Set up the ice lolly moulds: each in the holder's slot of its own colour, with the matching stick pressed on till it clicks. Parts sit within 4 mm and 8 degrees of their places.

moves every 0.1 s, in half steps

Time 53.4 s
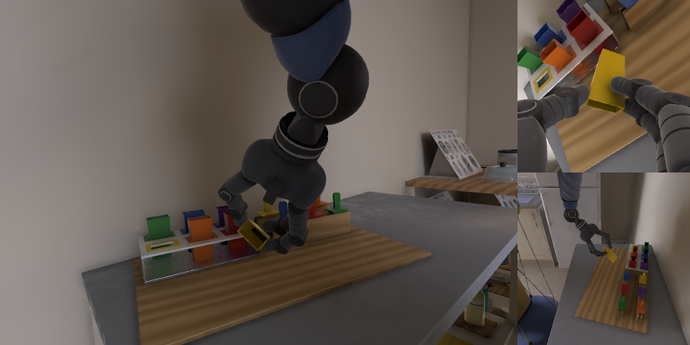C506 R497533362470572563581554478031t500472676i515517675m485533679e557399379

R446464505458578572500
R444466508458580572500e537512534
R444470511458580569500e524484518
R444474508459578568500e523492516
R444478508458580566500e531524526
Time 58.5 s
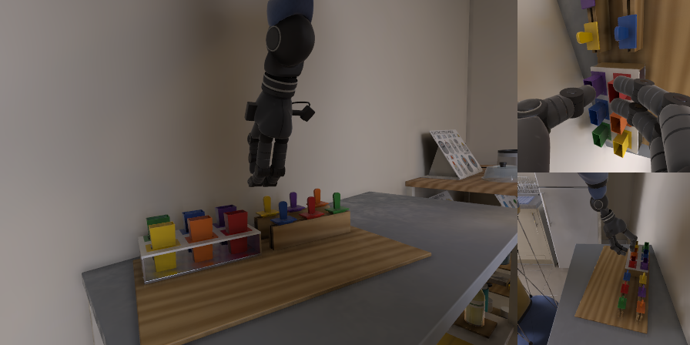C506 R502516399476585547530553421019t500479675i515520677m485520677e595376399

R610496553512426448500t500496502m500503501e580450517
R610498555511426449500e579456514
R609504554510426451500m500502500e576462512
R607508553508426452500e575468510
R604516553506428455500e566476508
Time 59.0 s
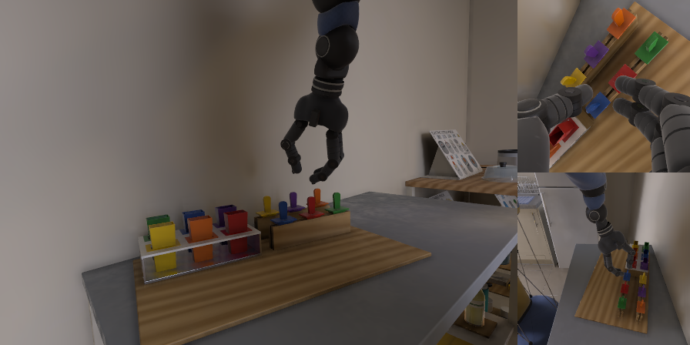C506 R531518414485589542590531468026t500475677i515523678m485523678e615363402

R607526553506432458500e566486511
R595536545504444467500e563512518
R567544532502464478500e568554534
R537542518501484490500e561574536
R515526507e538554524
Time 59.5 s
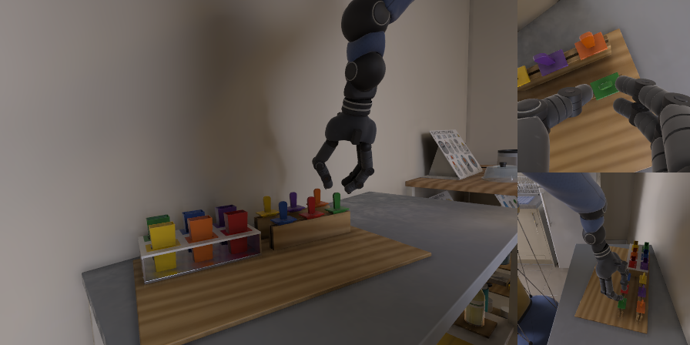C506 R550528423489591540599511502026t500475677i515523678m485523678e632369407

hold
R497494495
hold
hold
R497518503e511538512
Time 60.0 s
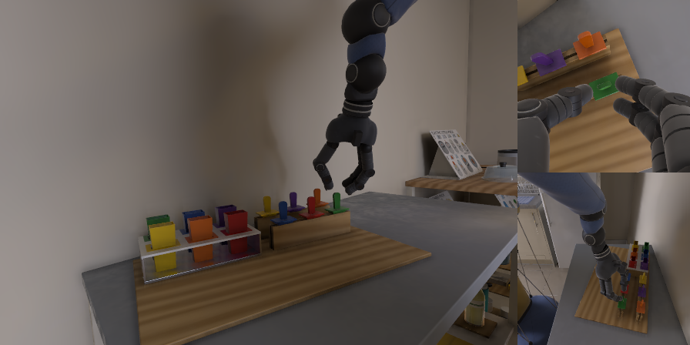C506 R550528423489591540599511502026t500475677i515523678m485523678e633371408

R495536506e519570521
R496544505e525582523
R496532502e526574519
R498518499e521552512
hold
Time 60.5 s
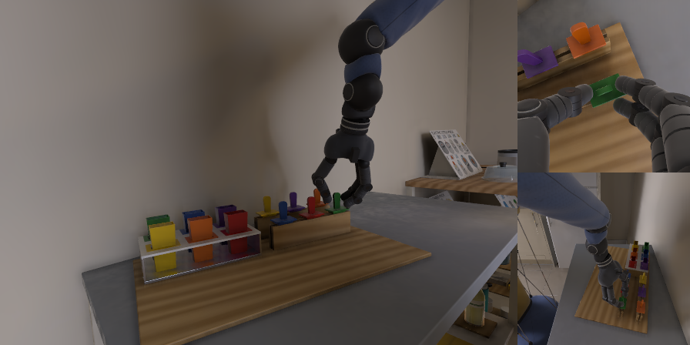C506 R549537424489591540599511501026t500475677i515523678m485523678e638387412

hold
hold
R497498497t500505500i500495500m500496500e507516504
Rt500506500m500495500e516526506
Rt500506500i500494500m500495500e520530507
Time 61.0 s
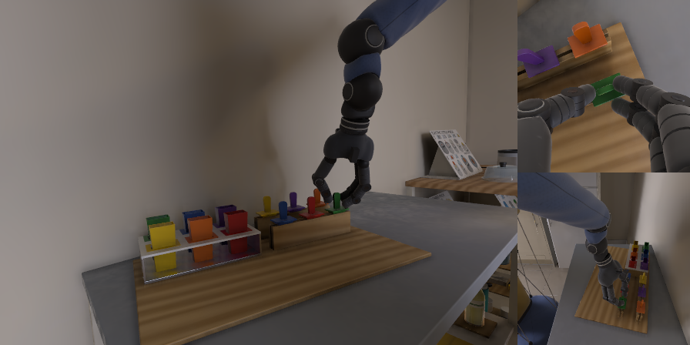C506 R549537424489591540599511501018t500479677i515520678m485520678e640389413

R498498496t500506500i500494500m500495500e516528506
R497498495t500506500i500494500m500495500e512526505
R494496495t500500499i500500499m500495500e512530505
Rm500495500e519532505
R498496496m500495500e517526504
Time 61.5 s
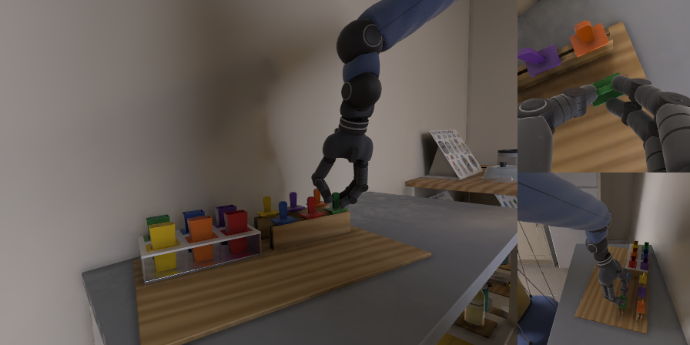C506 R548537424489591540599511501013t500481677i515519678m485513678e643395414

R500494497m500495500e512514502
R500488497m500495500e507506501
R500468497t500503499i500498499m500498499
R498444496t500511496i500492497m500493496
R495422496t500518492i500486495m500488494
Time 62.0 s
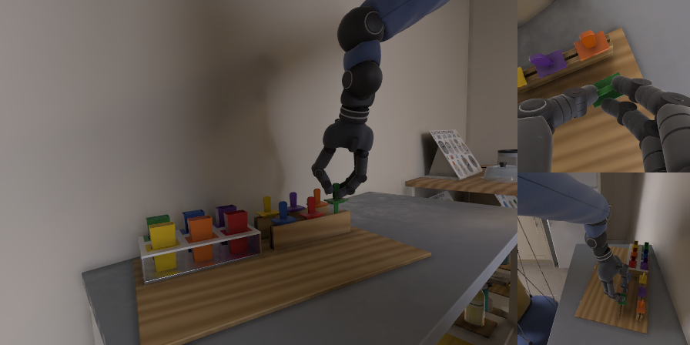C506 R548529424489591540599511502006t500484675i515519678m485506676e646393414

R490406497t500519492i500484494m500488494
R462400489i500482494m500491496e475436487
R431402479500500497500t500515494i500480493e440438484
R407422472501502496500i500479492e412456484
R398444469m500495498e397464479
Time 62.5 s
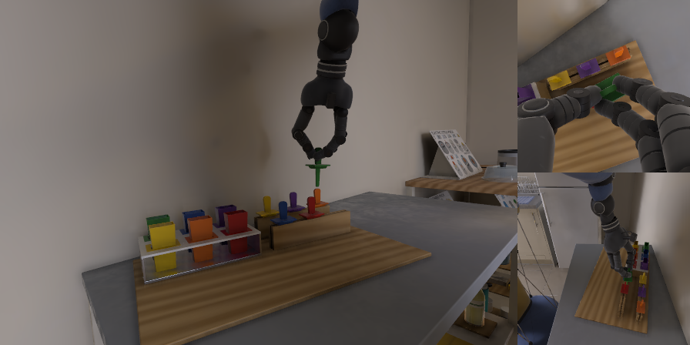C506 R533507420490591540599510501000t500487675i515520678m485499673e637378410

R391458469501502498500i500478492e385464472
R382462467503502497500e375472466
R375472463e373492465
R370478462501502498500e376504461
R372484463503502500500e377512457
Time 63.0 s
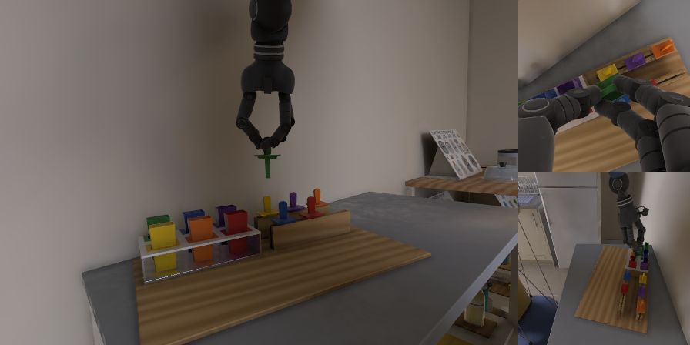C506 R502499412493591541600508499000t500486675i515520679m485499673e604372401

R371490460503502500500e378518453
R370496462503502500500e377524447
R367502462503502500500e377528439
R369510461503502500500
R369514461503502500500i500478491m500495498
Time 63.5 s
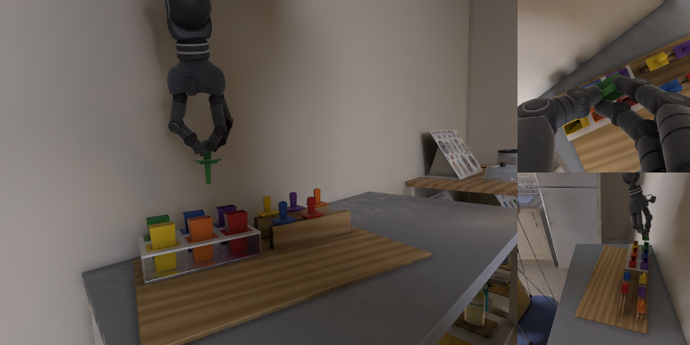C506 R467500402495591542600507497000t500486675i515520679m485499673e572377386

R375524463
R380536465503500500500
R407546472503500500500
R437548482e439570454
R472536493e473552483
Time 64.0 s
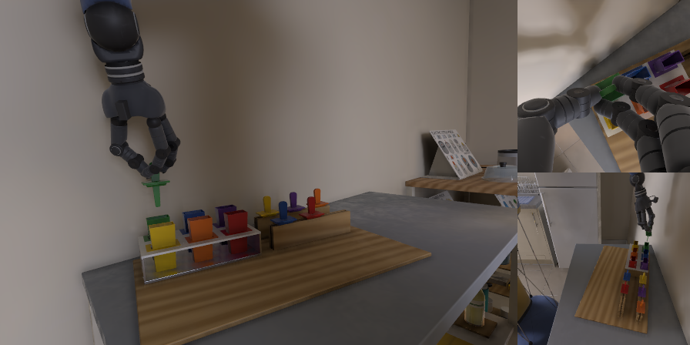C506 R443511396498590542600505496000t500486675i515519679m485498674e547392368

R496516499
R503500500
Ri500477491
hold
hold
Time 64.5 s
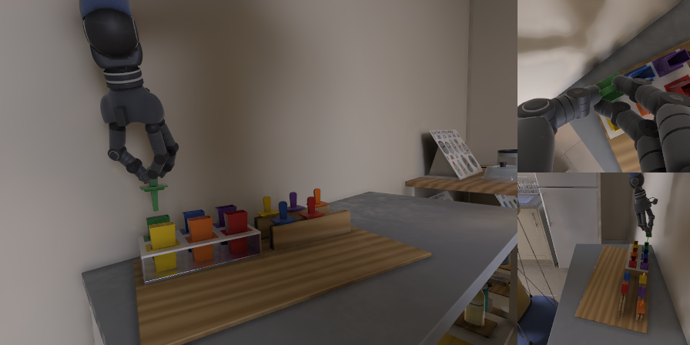C506 R442512396496590543600506496000t500486675i515519679m485498674e546395368

hold
R503498500
R504498501
hold
hold
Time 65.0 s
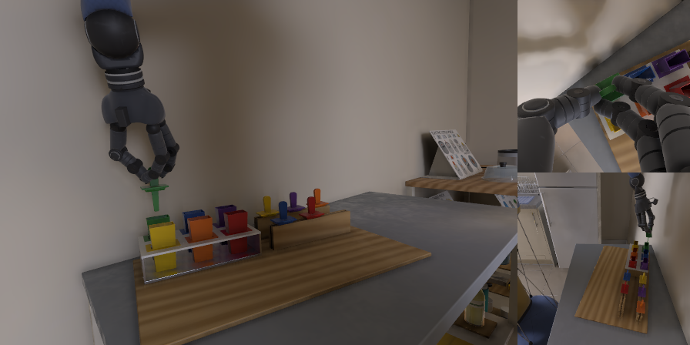C506 R443512396496590543600506496000t500486675i515519679m485498674e546395368

hold
R501516496502500501500
R502536494t500515494i500477490
R504552495
R501554498
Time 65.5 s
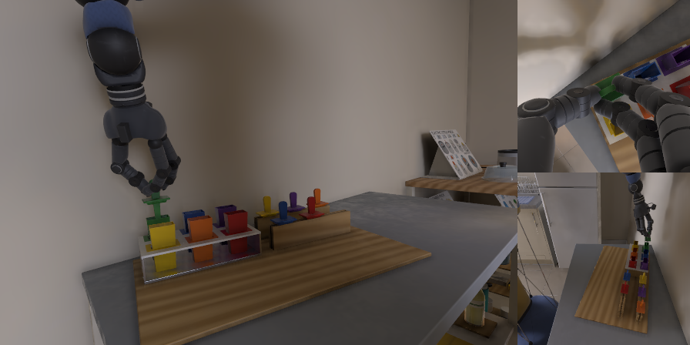C506 R443521396496590544600506496000t500486675i515519678m485498674e546399368

R501548498
R503536497
R504532498
R503530500
R501520498
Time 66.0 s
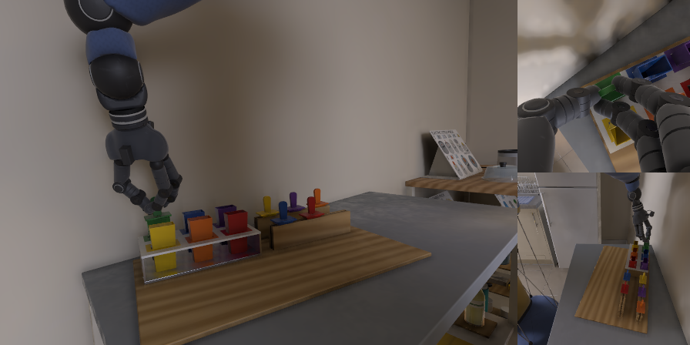C506 R443529396496590544600506496000t500486675i515519678m485498674e544406367

R501508498
hold
hold
R501504498t500511495i500482493m500496498
R504500498t500504498i500494498m500499499
R506498499t500499500i500501500m500501500
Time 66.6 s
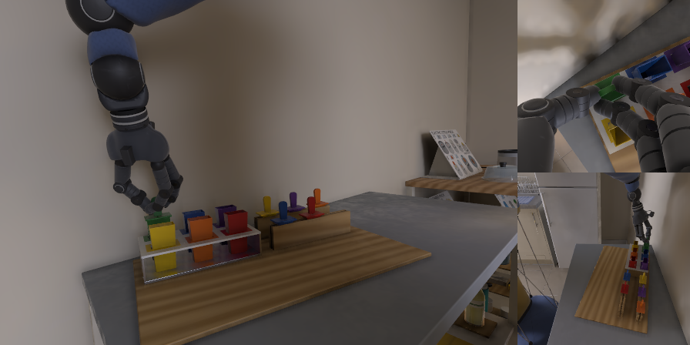C506 R443529396496590544600507496001t500485675i515519678m485498674e545406368

R506494499t500498500i500502500m500502500
R507478495t500497500i500503500m500504500
R512458492t500496500i500504500m500505500
R533446498t500491501i500508500m500519503
R558448509i500505500m500519504
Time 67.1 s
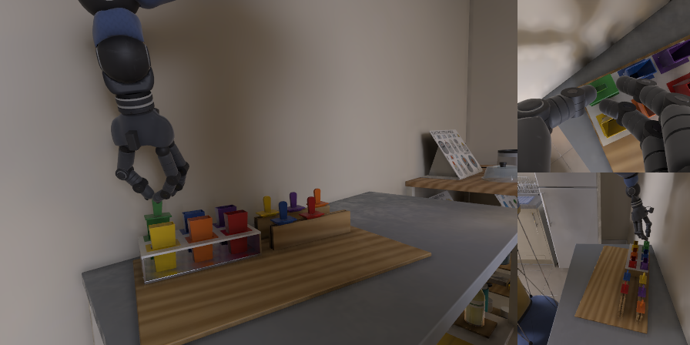C506 R448521395496590544600507496017t500478676i515526678m485509675e548400371

R588462532499500502500t500496501i500501500m500517504
R612480550497498503500i500496500m500509502
R626494561496496502500i500496500m500505501
R626502561496496502500e614480579
R620508559496496502500
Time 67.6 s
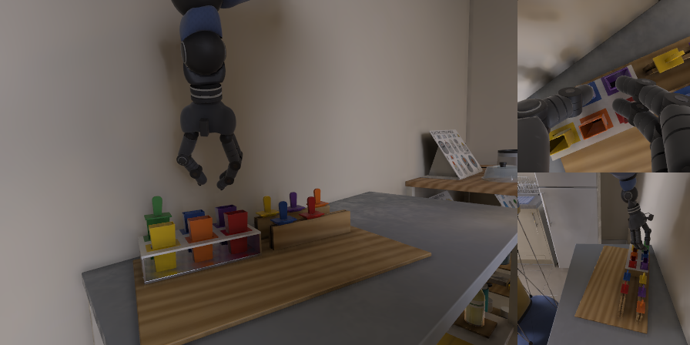C506 R477518409492590543600509499025t500476677i515524678m485522678e574391391

R617514559496496502500t500499500m500501500
R614522556
R610530555497498500500
R582534542499498502500
R551534527499498502500e547520521
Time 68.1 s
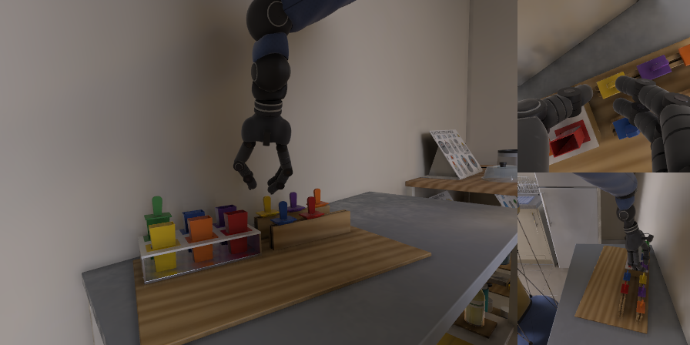C506 R503526423489591540599511502026t500475677i515523678m485523678e603392405

R522520508
R506504499
hold
hold
hold
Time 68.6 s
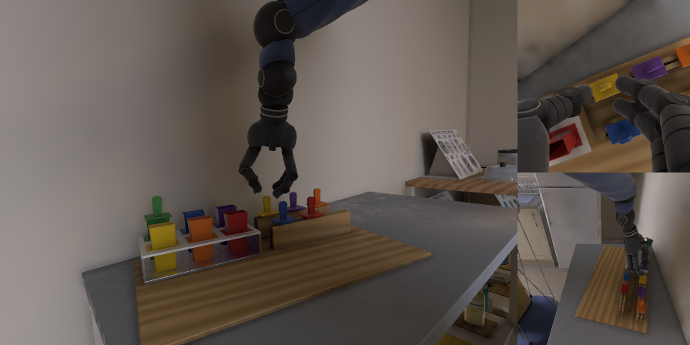C506 R505528423489591540599511502026t500475677i515523678m485523678e605392406

hold
hold
R495498496
hold
hold
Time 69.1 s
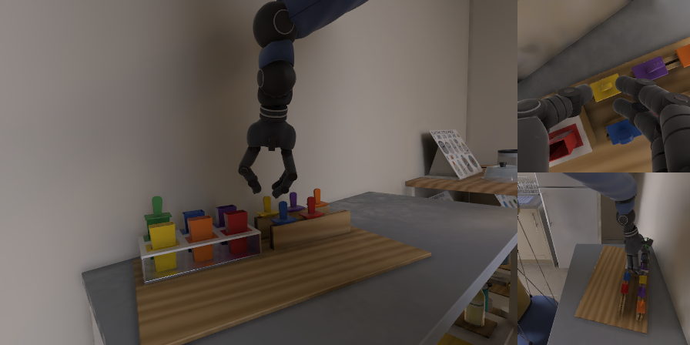C506 R505528424489591540599511502026t500475677i515523678m485523678e605392406

R500496497
hold
R500508497
R498528499
R497540500
R496538502
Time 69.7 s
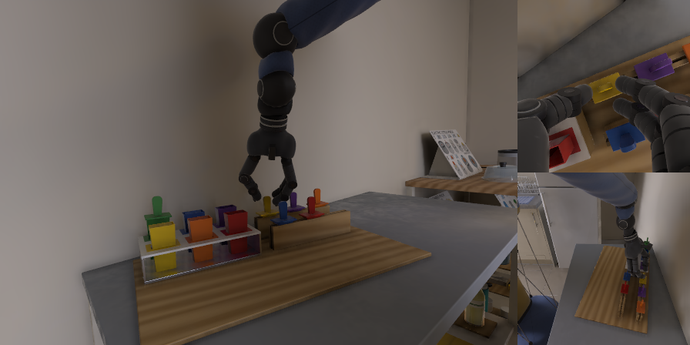C506 R504534424489591540599511502026t500475677i515523678m485523678e604396406

R499526502
R500510500
hold
hold
hold
R498498496t500504500i500495500m500496500
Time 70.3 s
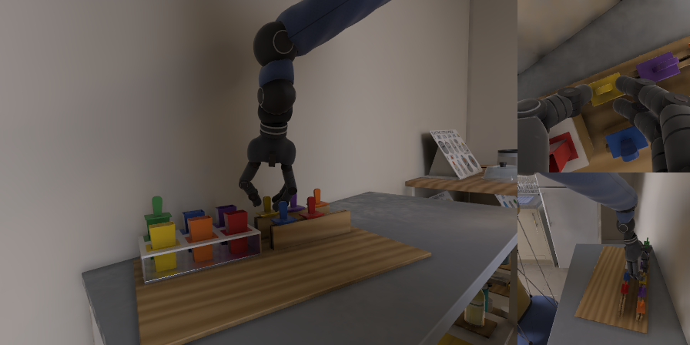C506 R504537424489591540599511502026t500475677i515523678m485523678e604399407

Rt500505500m500495500
R497498495t500505500i500494500
Rt500505500i500494500m500495500
R495496496t500505500i500494500m500495500
Rt500501500i500499500m500495500
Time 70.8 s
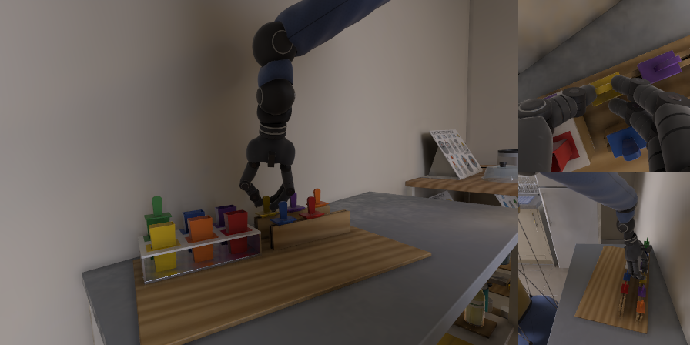C506 R504537424489591540599511502014t500481677i515517679m485517678e603399406

Ri500500499m500495500
R500496497t500499499m500495500
R500494497m500495500
R500488497m500495500
R500470497t500501500m500500499
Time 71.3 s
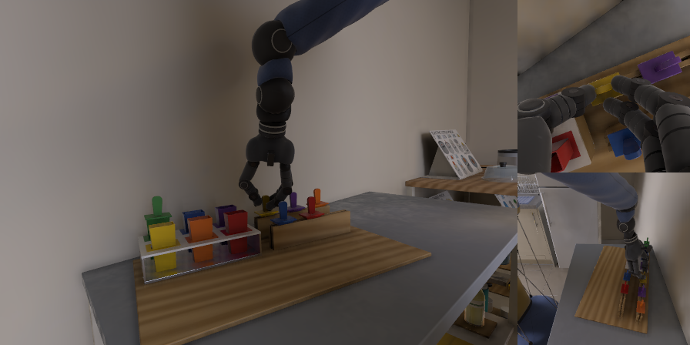C506 R504536424489591540599511502012t500479677i515518678m485510678e603398406

R498448496t500509497i500493498m500496498
R497426495t500517493i500487495m500490495
R491412492t500521491i500483493m500486494e499446492
R468410473500502497500t500518492i500482493m500489495
R437416447i500479492
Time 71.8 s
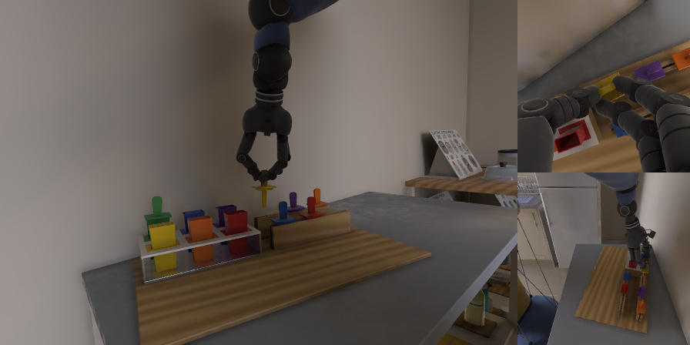C506 R501517422489591540599511502001t500486675i515519678m485499673e603386404

R413438430501504496500t500515494m500496498
R404456422504504495500
R399472418504504495500i500478491
R400482417503504497500e388502435
R400492417503504497500e387512429
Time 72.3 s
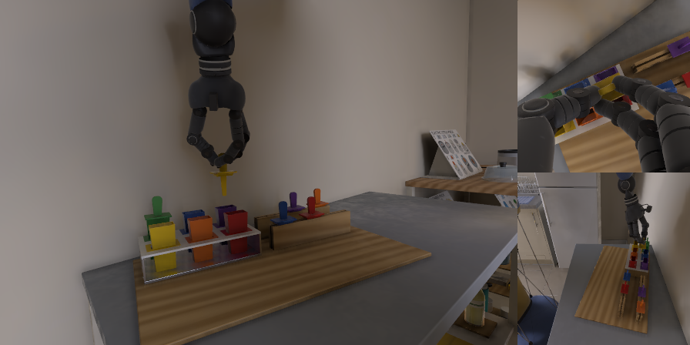C506 R477507403493591542600508498001t500486675i515519678m485499673e577382391

R400498417e390520426
R400506414503502497500
R405514421504502498500
R426524438
R455528460
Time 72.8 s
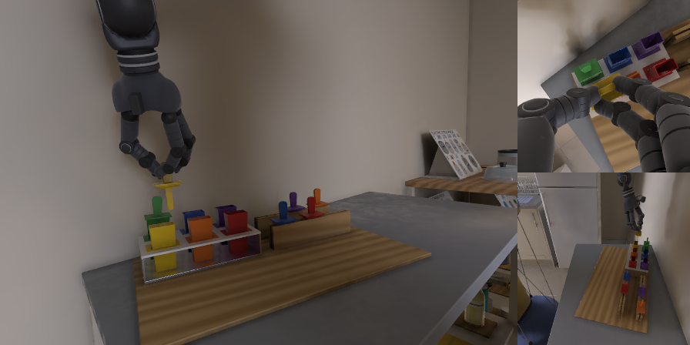C506 R452510383497590543600506496000t500486675i515519678m485499673e551388372

R481516482
R497504495
hold
Ri500477490m500496498
hold
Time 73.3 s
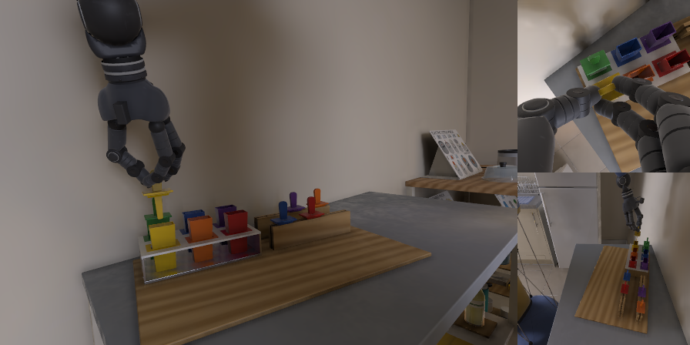C506 R450513381496590544600506497000t500486675i515519678m485499673e548391369

hold
hold
R504498498
hold
R503496500
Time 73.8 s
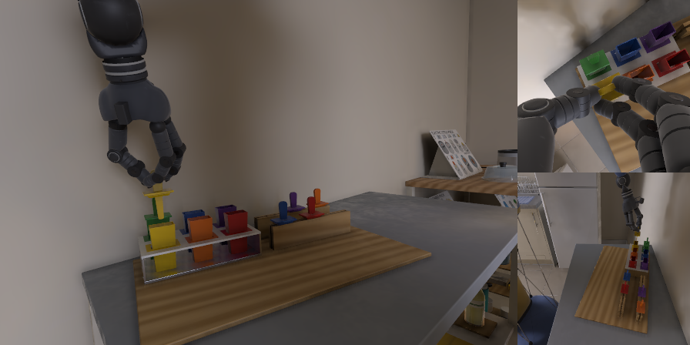C506 R450513381496590544600506497000t500486675i515519678m485498673e549391370

hold
hold
R500500500500502500500
R500504500500504500500
R500518500
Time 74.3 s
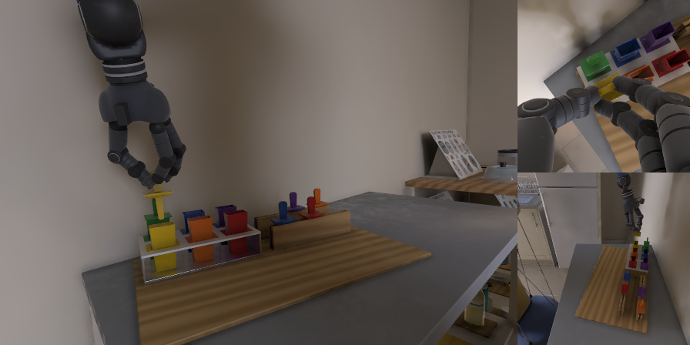C506 R450513381497590544600506495000t500486675i515519678m485498673e548391369

R501534498
R501548498
R501550498502500501500
R503546497
R503534497
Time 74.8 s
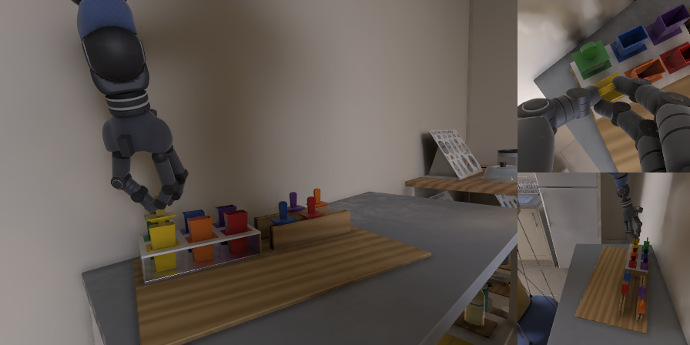C506 R450526382497590544600506495000t500486675i515519678m485498673e546399369

R500526497
R500520497
R501512498
hold
hold
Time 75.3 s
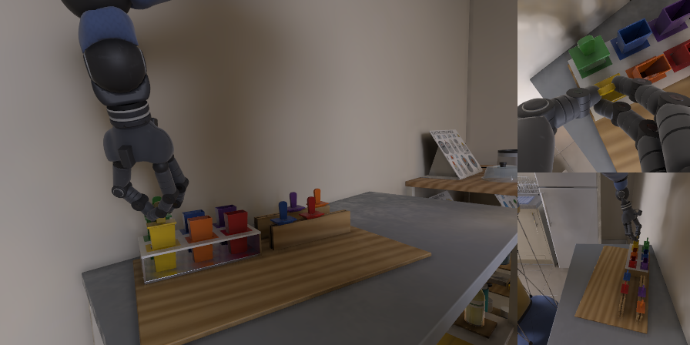C506 R450529381496590544600507495000t500486675i515519678m485498673e546402368

R501506498
Rt500510496i500482494m500497499
R503504500t500503499i500494498m500499500
R503500500t500499500i500501500m500501500
R506498499t500498500i500502500m500502500
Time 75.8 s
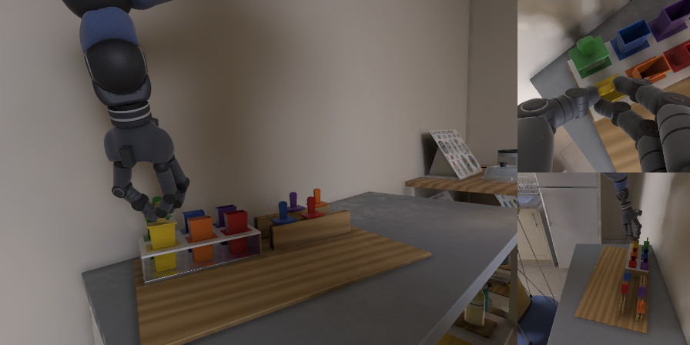C506 R450529382496590544600507495003t500484675i515520678m485499673e546402369

R506494499t500497500i500503500m500504500
R507476495t500496500i500504500m500505500
R513458490t500491501i500507500m500518503
R534446494t500493501i500504500m500519504
R559448507t500496501i500500499m500517504
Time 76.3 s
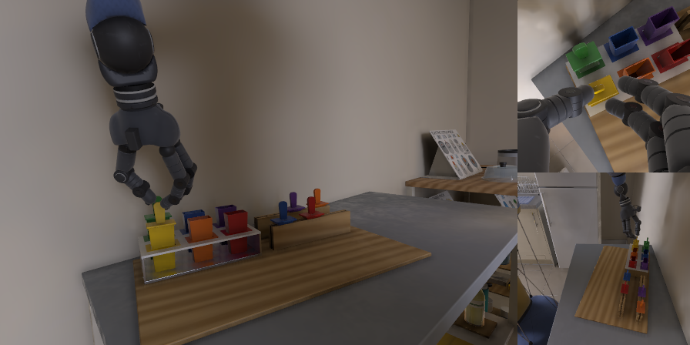C506 R455521381496590544600507495023t500476676i515527678m485516676e549397371

R592462527497498500500i500497500
R616482542496496502500m500505501e601464582
R628494552496496502500
R627502551496496502500
R625510553496496502500t500499500
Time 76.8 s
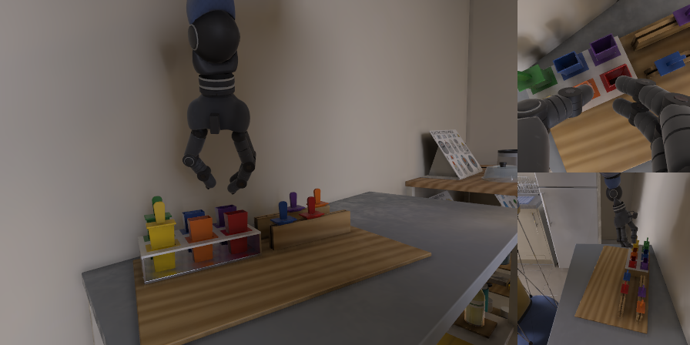C506 R485518392492590542600509499025t500476676i515524678m485523678e574387391

R624516554
R621524552497498500500e619504560
R611528548496496502500e611508551
R584532536
R555534522
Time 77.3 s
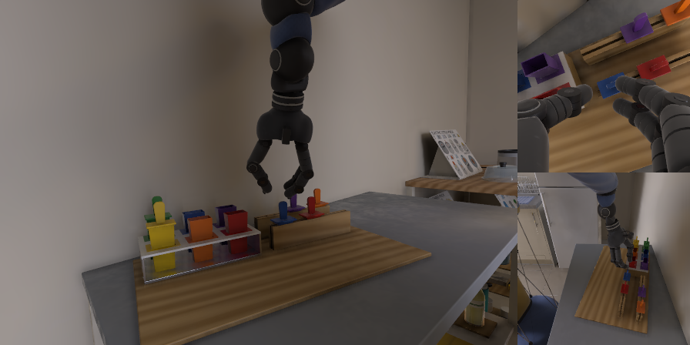C506 R512526405489591540599511501026t500475677i515523678m485523678e604388405

R525522508
hold
hold
R498498496
hold
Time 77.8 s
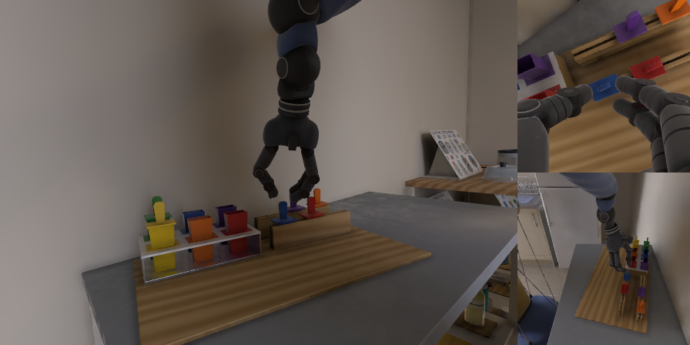C506 R514528406490591540599511501026t500475677i515523678m485523678e606390406

hold
R497498497
hold
hold
hold
hold
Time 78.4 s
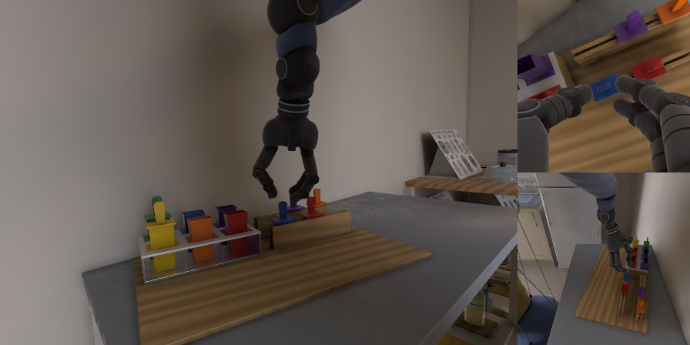C506 R514528406490591540599510501026t500475677i515523678m485523678e606390406

R498518499502500501500
R496538499
R496544499
R496532502
R498518499
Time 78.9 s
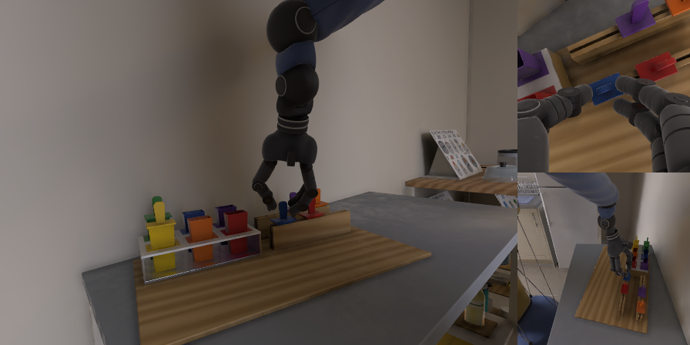C506 R513536406490591540599511501026t500475677i515523678m485523678e604396407

hold
R500496497
hold
Rt500504500i500495500m500497500
Rt500505500i500494500m500496500
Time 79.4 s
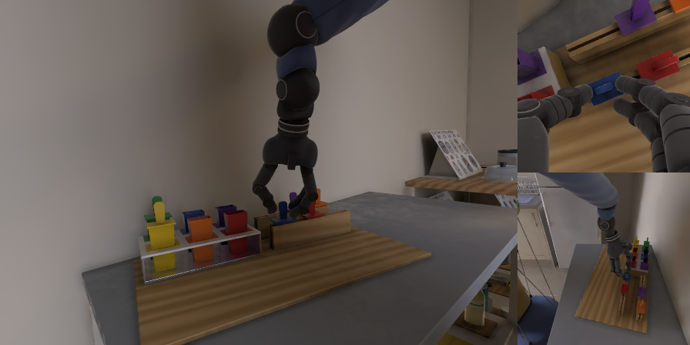C506 R513537406489591540599511501025t500475676i515523678m485523678e604397407

R497498497
Rt500505500i500494499m500496500
R497498495t500505500i500494499m500496500
R497496495t500501500i500499500m500496500
Rt500499500m500496501
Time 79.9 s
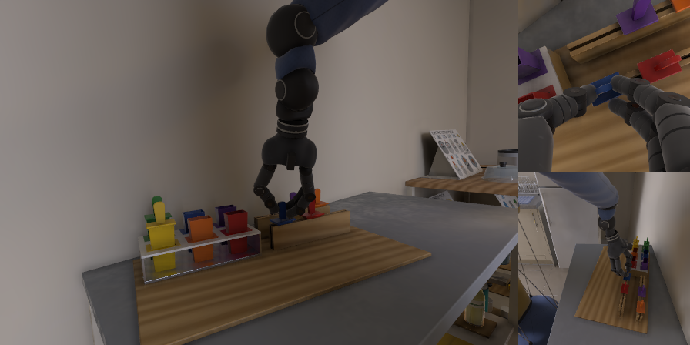C506 R513537406489591540599511501014t500481677i515517679m485517678e604397406

Rm500496500
R500496497m500495500
R500494497m500494500
R500490497
R498472496m500495500
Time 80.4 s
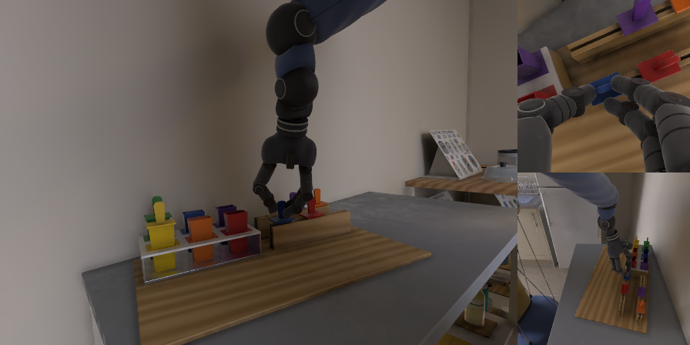C506 R512536406489591540599511501012t500479677i515518679m485510678e604396406

R497448497t500508497i500493498m500496498
R497426497t500516493i500487495m500491495e511452496
R493416496t500522491i500482493m500487493e511442493
R464408496501500498500t500519492
R431412495503502497500i500480492
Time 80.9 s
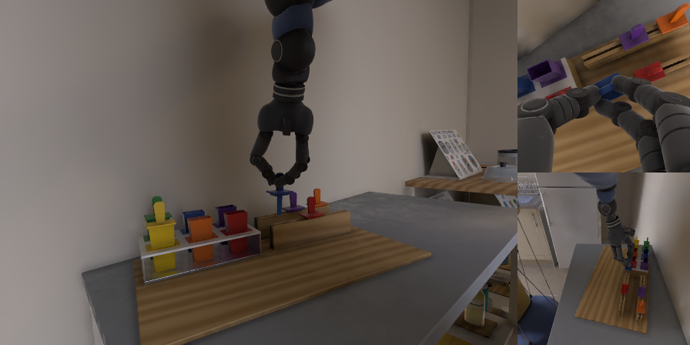C506 R510518406489591540599511501001t500486675i515519679m485499673e605383405

R400432492503504497500i500477490
R381454492504506495500
R374474491504504495500
R373488490504504495500e385518441
R376500490503504497500e386528436
